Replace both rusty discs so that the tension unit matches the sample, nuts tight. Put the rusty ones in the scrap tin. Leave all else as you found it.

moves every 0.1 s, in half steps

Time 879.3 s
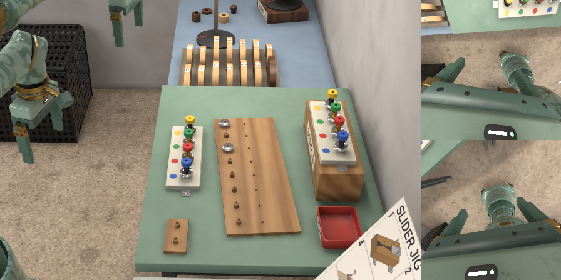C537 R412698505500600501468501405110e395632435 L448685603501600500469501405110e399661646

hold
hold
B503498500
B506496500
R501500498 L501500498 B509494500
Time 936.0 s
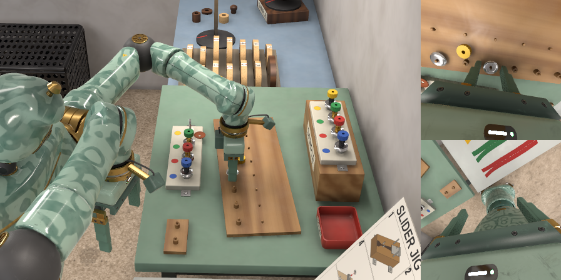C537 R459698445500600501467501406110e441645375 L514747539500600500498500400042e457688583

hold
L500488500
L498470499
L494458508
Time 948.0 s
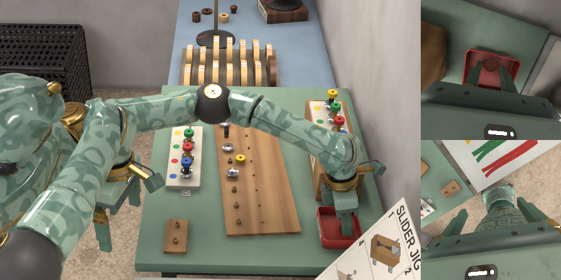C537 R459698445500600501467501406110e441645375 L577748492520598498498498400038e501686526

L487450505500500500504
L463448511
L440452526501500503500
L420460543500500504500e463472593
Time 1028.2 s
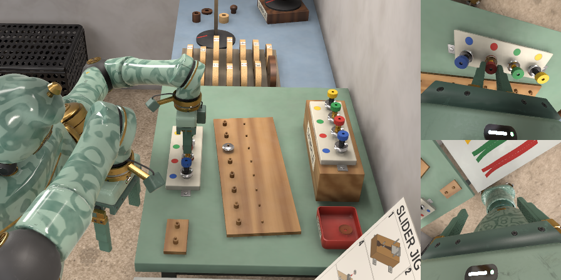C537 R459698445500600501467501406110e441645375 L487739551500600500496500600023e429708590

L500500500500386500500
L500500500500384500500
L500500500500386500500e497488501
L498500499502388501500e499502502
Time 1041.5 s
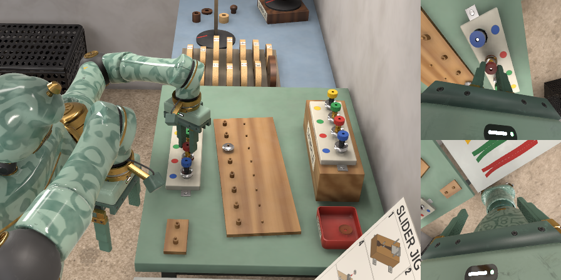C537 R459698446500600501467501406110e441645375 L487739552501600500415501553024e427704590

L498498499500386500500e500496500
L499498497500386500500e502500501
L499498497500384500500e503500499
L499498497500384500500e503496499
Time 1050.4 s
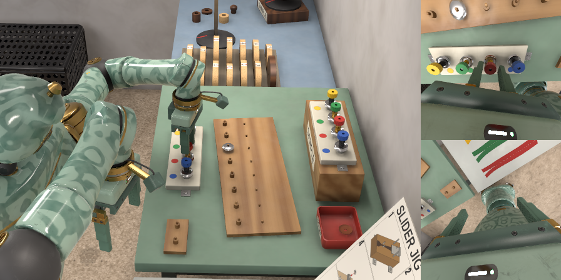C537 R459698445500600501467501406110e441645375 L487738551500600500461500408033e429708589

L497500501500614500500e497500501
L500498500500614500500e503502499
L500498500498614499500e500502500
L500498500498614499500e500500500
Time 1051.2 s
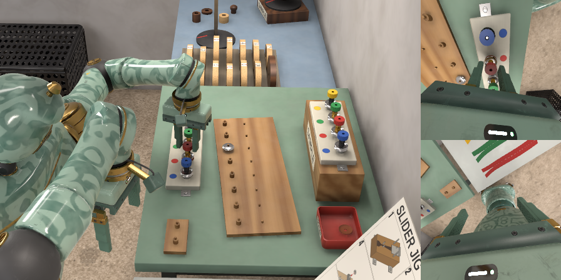C537 R459698445500600501467501406110e441645375 L487738551500600500412500547033e429708589

L500498500500612500500e499496502
L500498500498614499500e500502500
L500498500498616499500e497500501
L497500501498616499500e498502499
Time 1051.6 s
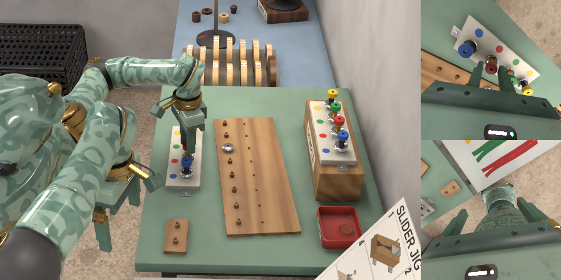C537 R459698445500600501467501406110e441645375 L487738551500600500474500597033e429708589

L498500499501614498500e497498501
L500500500501614498500e500500500
L500498500500614500500e499500502
L500498500500614500500e503502499
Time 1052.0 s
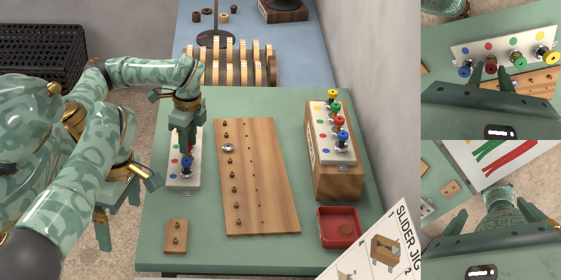C537 R459698445500600501467501406110e441645375 L487738551500600500554500584033e429708589

L500500500498608499500
L498500499498578499500
L498500499500534500477
L498498499500470500500
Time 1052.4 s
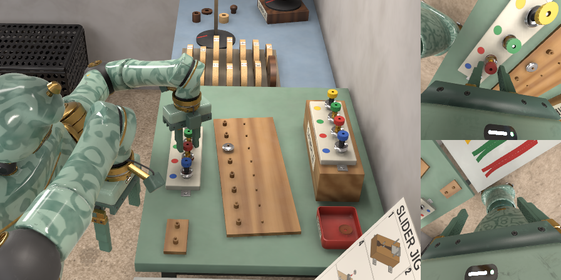C537 R459698445500600501467501406110e441645375 L487738551501600500590500544031e430710589

L499498502500416500500
L499498502500390500500
L499496502502384501500
L497496501502384501500
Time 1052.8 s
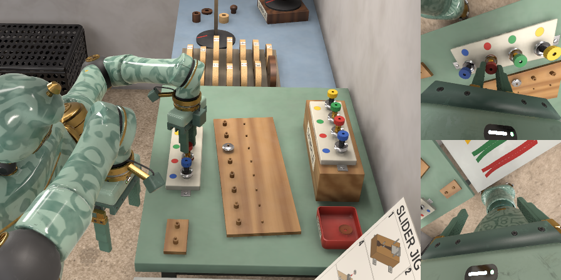C537 R459698445500600501467501406110e441645375 L487738551501600500542500591023e428705590

L497496501502384501500e496484503
L497496501500386500500e500496500
L498496499500386500500
L498496499500386500500e502498501
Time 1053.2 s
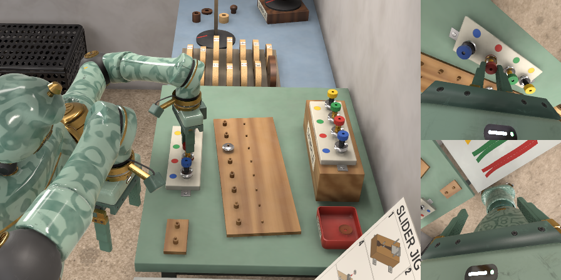C537 R459698446500600501467501406110e441645375 L487738551501600500461501592023e427703590

L498496499499386502500e505502498
L498496499499386502500e505500498
L498496499500386500500e503498499
L498496499500386500500e500500500
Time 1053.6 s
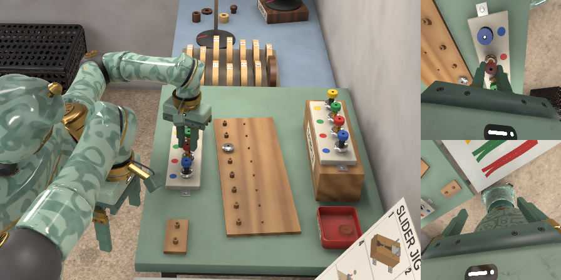C537 R459698446500600501467501406110e441645375 L487738552501600500406501534023e427703590

L498496499500386500500e503498499
L499496497502386501500e504494500
L499496497500386500500e499496502
L499496497500386500500e502502501
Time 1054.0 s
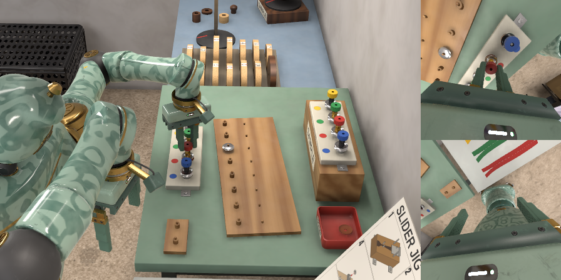C537 R459698446500600501467501406110e441645375 L486738552501600500411501454023e427703590

L499496497500384500500e502502501
L499496497500384500500e503496499
L501496498500386500500e502498501
L501496498498388499500e497498501
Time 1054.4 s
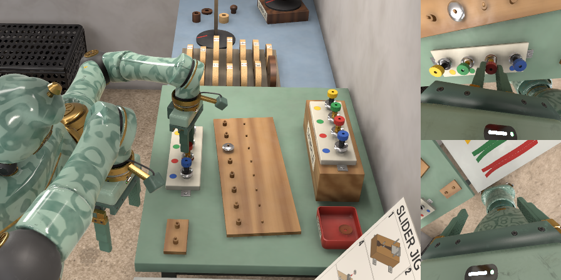C537 R459698445499600501467501406110e441645375 L486738551500600501475500403023e428703590

L501496498498386499500e500498500
L500496500500386500500e503500499
L500496500500384500500e503504499
L498496499500384500500
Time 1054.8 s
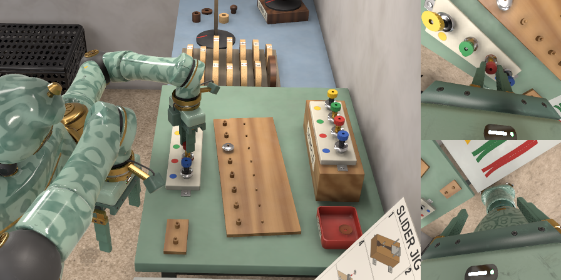C537 R459698445500600501467501406110e441645375 L486738551500600500554500416023e428703590

L500498500501392498500e497490501
L500500500500422500500
L500498500500458500500
L497496501500482500500
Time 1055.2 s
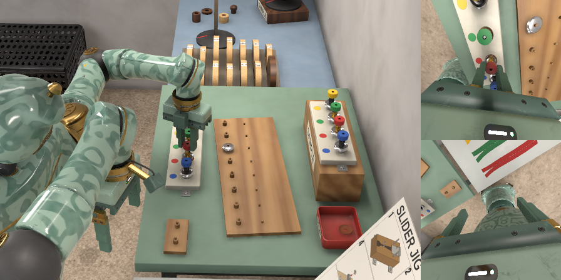C537 R459698445500600501467501406110e441645375 L486738551500600500591500458023e427701590

L497494501
hold
L500498500
hold
hold
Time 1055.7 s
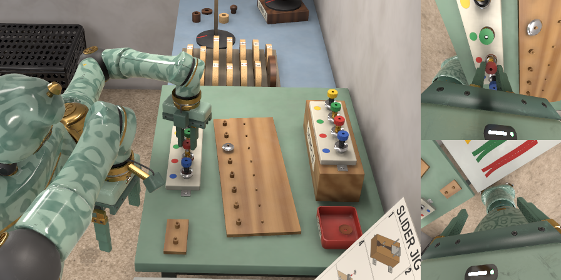C537 R459698445500600501467501406110e441645375 L486737551500600500592500460023e427700590

L498482499
L503468499500504500500
L521464493500518500500
L546472483500536500500e562498497
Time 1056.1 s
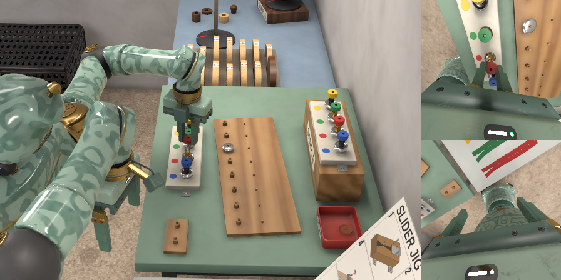C537 R459698445500600501467501406110e441645375 L488732551500600500590500456023e430698590

L571488473500558500500e588500490
Re500500500 L591504465500572500500e597494481
L599518462501580498500
L597528466499580497500
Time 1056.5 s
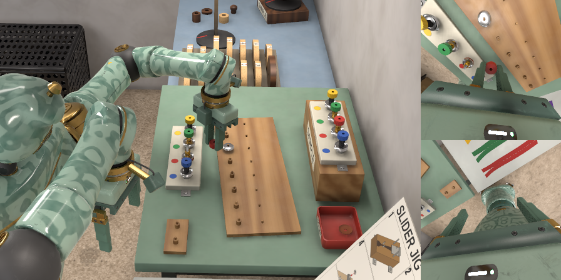C537 R459698445500600501467501406110e441645375 L506732544499600500559501419023e450697587

L587540469499580497500
L573548474499578497500
L548544484499566497500
L524534492499550497500
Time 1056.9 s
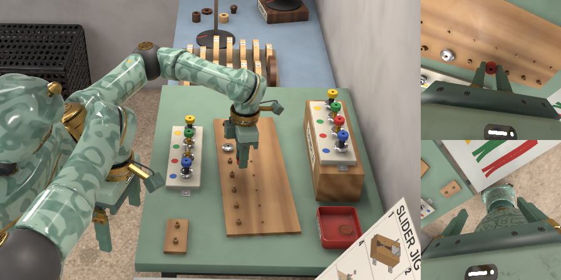C537 R459698445500600501467501406110e441645375 L521741538499600500509501400023e462692581

L505520498499528497500
hold
hold
L498498499500500500500
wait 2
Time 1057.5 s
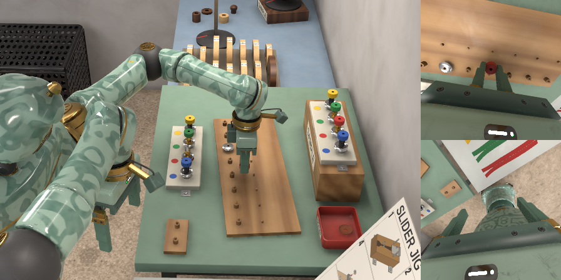C537 R459698445500600501467501406110e441645375 L522743538500600500496500400023e462692581

hold
L497508501
L495516502
L495520502
L497518501
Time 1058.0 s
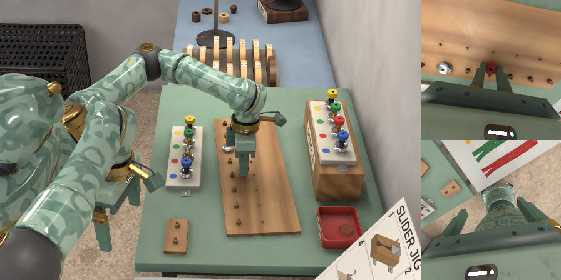C537 R459698445500600501467501406110e441645375 L521746538500600500496500400023e462693581

L498512499
L498506499
L498502499
L497502501
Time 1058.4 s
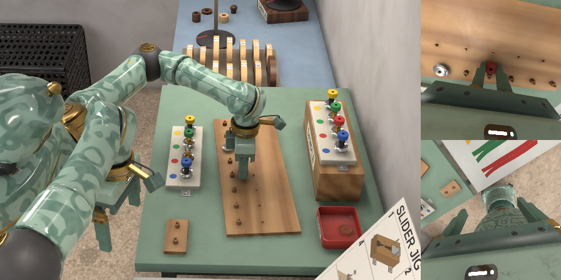C537 R459698445500600501467501406110e441645375 L521748538500600500496500400023e462693581

hold
hold
L500498500
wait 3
L498498499500500500519
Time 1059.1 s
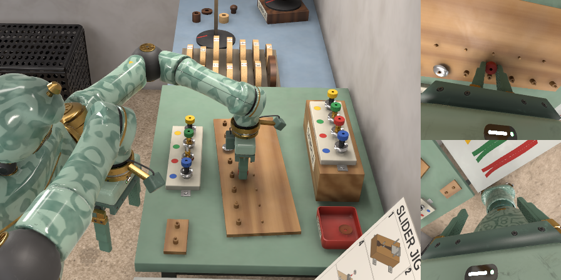C537 R459698445500600501467501406110e441645375 L521749538500600500496500400023e462693581

hold
hold
hold
L500490500
L500472500
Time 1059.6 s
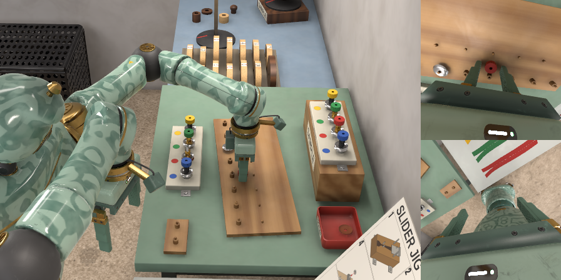C537 R459698445500600501467501406110e441645375 L521748538500600500496500400042e462693581

L489456504
L468448511
L445448520
L426450528
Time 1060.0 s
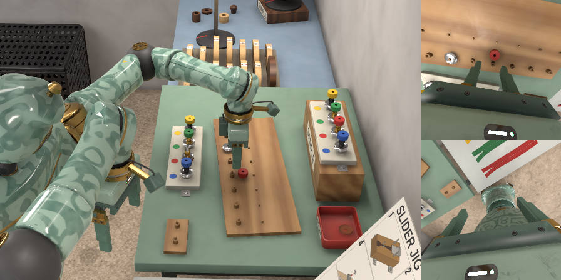C537 R459698445500600501467501406110e441645375 L515738540501600500496500400042e457694584

L412456532
L405464533
L405480533499500502500
L410496533
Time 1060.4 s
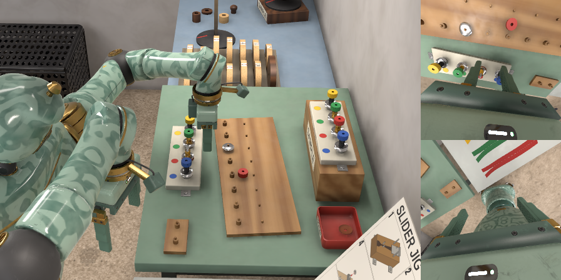C537 R459698445499600501467501406110e441645375 L497731547501600500496500400042e441702589

L429510527e425514512
L459520515e452504503
L481520506e474502503
Le491504500
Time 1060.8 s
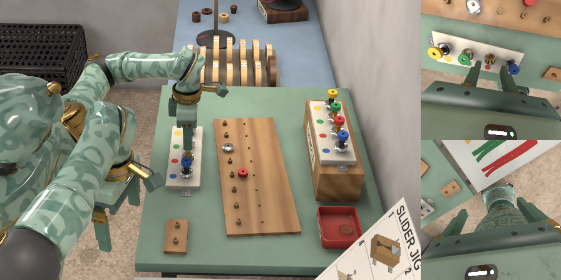C537 R459698445500600501467501406110e441645375 L487734551501600500496500400042e430705590

hold
hold
hold
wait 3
L498508499
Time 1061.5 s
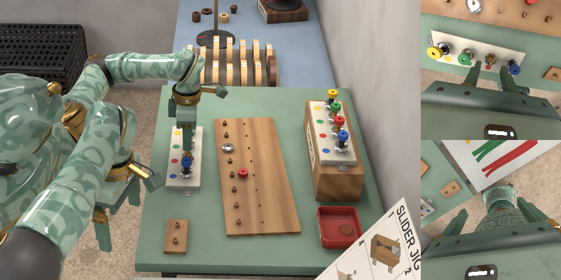C537 R459698445500600501467501406110e441645375 L487734551500600500496500400042e430705590

L498518499503500499500
L500526500
L499528502
L497526501
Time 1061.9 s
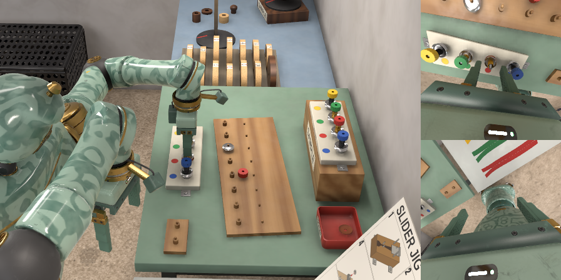C537 R459698445500600501467501406110e441645375 L487739551500600501496501400042e429707590

L498522499
L498514499
L500506500
hold
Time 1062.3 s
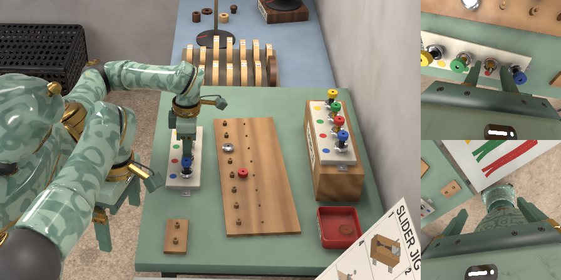C537 R459698445500600501467501406110e441645375 L487743551501600501496501400042e428709589

hold
L498498499500500500465
hold
L499500502
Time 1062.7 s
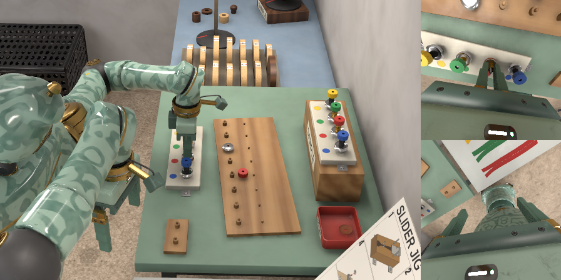C537 R459698445500600501467501406110e441645375 L487743551501600501496501400012e428709589

L499500502
hold
hold
L498486499
